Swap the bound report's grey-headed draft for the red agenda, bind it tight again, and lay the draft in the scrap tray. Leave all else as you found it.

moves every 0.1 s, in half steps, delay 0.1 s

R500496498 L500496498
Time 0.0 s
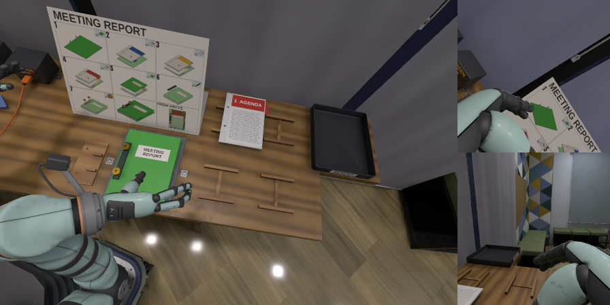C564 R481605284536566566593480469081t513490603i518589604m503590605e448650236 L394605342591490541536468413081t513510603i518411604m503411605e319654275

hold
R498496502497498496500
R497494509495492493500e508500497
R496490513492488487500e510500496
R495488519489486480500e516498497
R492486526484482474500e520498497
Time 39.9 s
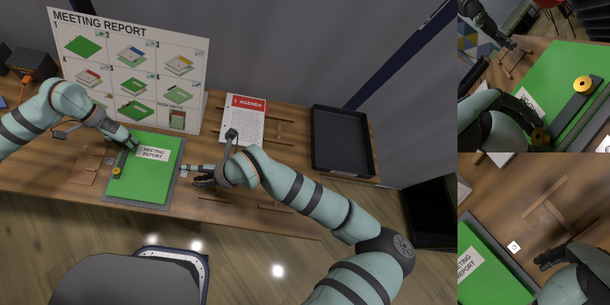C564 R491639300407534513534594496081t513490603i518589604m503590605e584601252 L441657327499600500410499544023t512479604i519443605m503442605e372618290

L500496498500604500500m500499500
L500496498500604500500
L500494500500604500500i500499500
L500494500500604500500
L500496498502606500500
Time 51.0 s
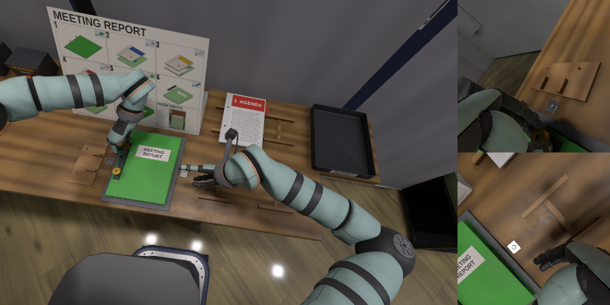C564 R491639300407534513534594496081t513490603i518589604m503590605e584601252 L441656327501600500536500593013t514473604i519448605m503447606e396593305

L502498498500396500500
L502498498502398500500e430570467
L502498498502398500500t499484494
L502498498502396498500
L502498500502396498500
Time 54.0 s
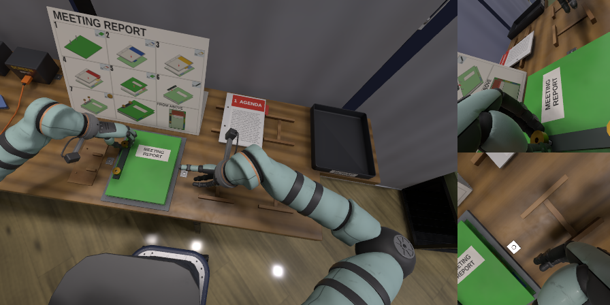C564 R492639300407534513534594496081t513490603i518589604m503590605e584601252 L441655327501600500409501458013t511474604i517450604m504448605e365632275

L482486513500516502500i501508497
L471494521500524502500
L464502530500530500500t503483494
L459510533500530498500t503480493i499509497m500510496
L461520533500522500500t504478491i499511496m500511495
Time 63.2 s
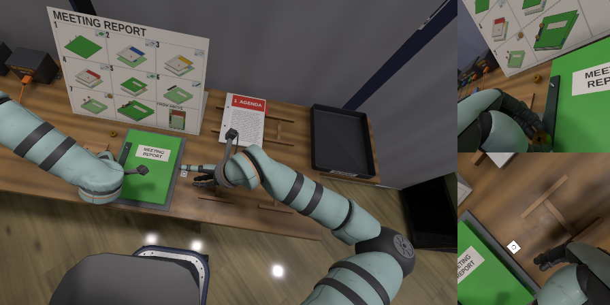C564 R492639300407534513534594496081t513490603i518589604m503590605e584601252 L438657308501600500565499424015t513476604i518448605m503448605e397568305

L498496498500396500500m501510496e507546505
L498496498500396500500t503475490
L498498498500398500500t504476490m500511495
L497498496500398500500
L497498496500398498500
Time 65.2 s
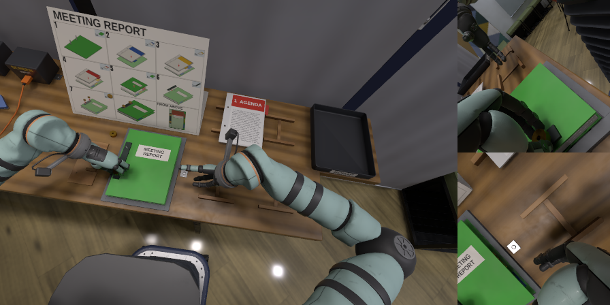C564 R492638300407534513534594496081t513490603i518589604m503590605e584601252 L438657307500600500400500491012t514473604i518448605m503448605e361636265

L502498500500404500500
L500496502500440498500
hold
hold
hold
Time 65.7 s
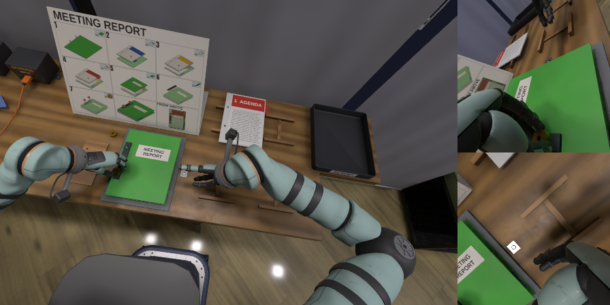C564 R492639300407534513534594496081t513490603i518589604m503590605e584601252 L438657307501600500415501447012t514473604i518448605m503448605e363642258

L500498500t500487496i499507498m500505498
L500498500500504502500t499500500i500501500m500501500
L498498500500506502500t500501500i500499500m500499500
L498498500500514500500t500501500i500498500m500498500
L498498500500548500500t500501500i500498500m500498500
L498498498500586502500t500502500i500497500m500497500
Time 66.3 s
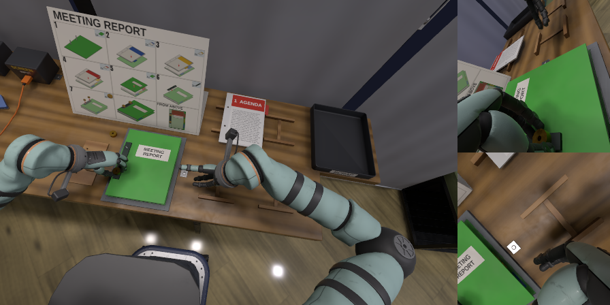C564 R492639300407534513534594496081t513490603i518589604m503590605e584601252 L438657307501600500407501463018t515476605i518446605m503446606e361640260

L500498498500604500500t499505500i500495500m500495500
L500498500500606498500t498504500i500494500e506448574
L498496498500606500500i500497500
L500494498500606500500i499500500
L500494498500604500500i500501500
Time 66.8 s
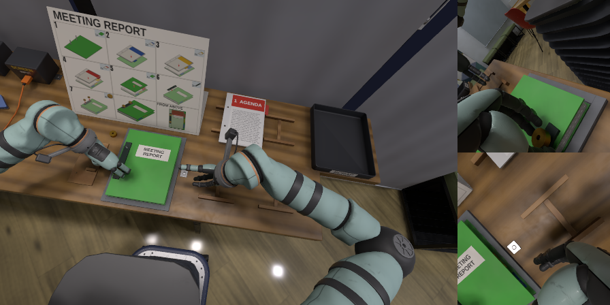C564 R491639300407534513534594496081t513490603i518589604m503590605e584601252 L438657307500600500418500558027t513480605i518440605m503441606e363624280

L500496498500604500500i500501500
L498496500500604500500e556432570
L498496500500604500500
L500496498502604500500
L500496498502604500500
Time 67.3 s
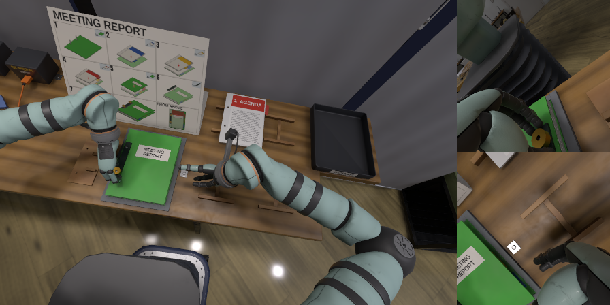C564 R492639300407534513534594496081t513490603i518589604m503590605e584601252 L438657307501600500495500600027t513481605i518441605m503441606e374609296

L502496498500606500500
L500496500500604500500
L500496500502604500500
L500498498502604500500e549446512
L499498496500604500500
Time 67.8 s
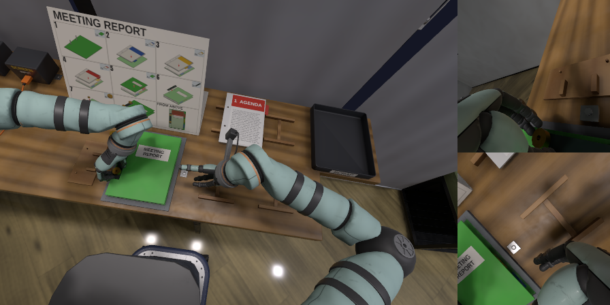C564 R492639300407534513534594496081t513490603i518589604m503590605e584601252 L438657308501600500587499549027t513481605i518441605m503441606e394586306

L500496498500604500500
L500498498500604500500
L500498498500602500500e510460500
L500496498502602500500
L498496498502602500500
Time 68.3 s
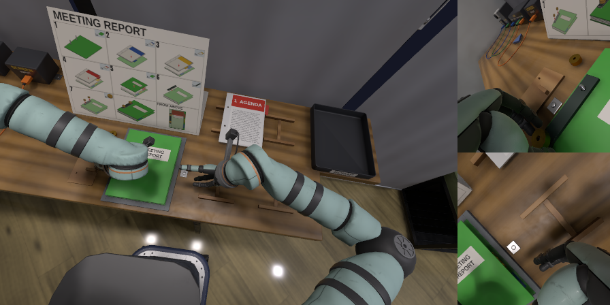C564 R492639300407534513534594496081t513490603i518589604m503590605e584601252 L438657308500600500588500453027t513481605i518441605m503441606e399573306

L497496496500602500500
L499498496500596500500
L499496496500558498500
L500496498500518498500
L500498500
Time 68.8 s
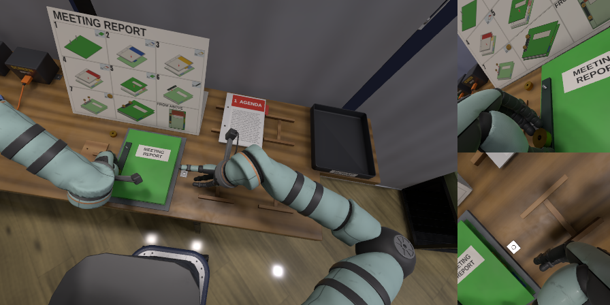C564 R492639300407534513534594496081t513490603i518589604m503590605e584601252 L438656307501600500540499408027t513481605i518441605m503441606e395565305

hold
Lt500497500i500502500m500504500
L498498498500496502500t500494500i500504500m500506500e498506502
L500498498500494502500i500504500m500506500e502510502
L500498498500494500500t500495500i500504500m500506500
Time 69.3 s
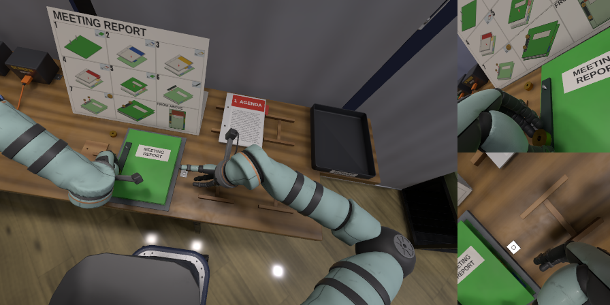C564 R492639300407534513534594496081t513490603i518589604m503590605e584601252 L439657307500600500542500409020t513477605i518444605m503445606e395566305

L500498500502496500500t500500499i500504500
L500498498502496500500i500504500m500501499
L498498498500488500500t500495499i500501500m500503499
L498498500500452500500t501487497i500505498m501505498
L498498498500416500500t502481495i499508497m501507497
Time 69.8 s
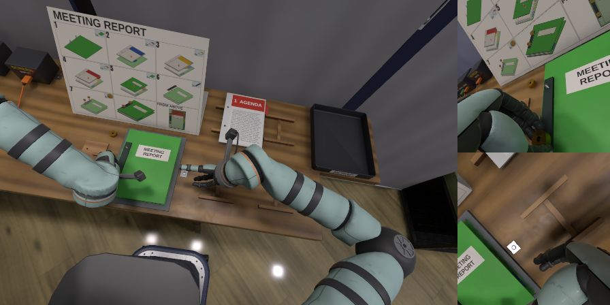C564 R492639300407534513534594496081t513490603i518589604m503590605e584601252 L439657308500600500552500415016t512477604i518447605m503448606e396567305

L500498498500400500500t502484496i499506498
L498498498500396500500t502483495i499507498m500507497
L498496498500396500500t502483494i500509497m500509497e499548504
L498498498500398500500t502482493m500509496
L498498498502398500500i500510496
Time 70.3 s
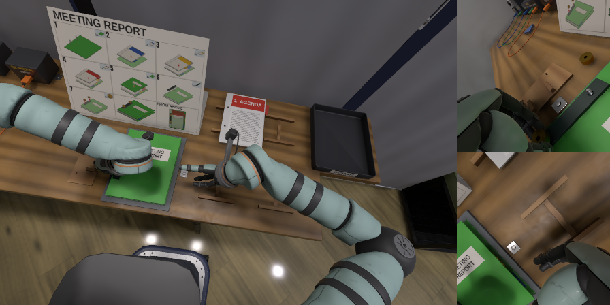C564 R492639300407534513534594496081t513490603i518589604m503590605e584601252 L438657308500600500600500504013t513473604i518448605m503447606e399579307

L498498498502398500500t502483494
L498498498500398498500
L497496496500398498500e451564486
L499498496502398500500
L499498496502396500500
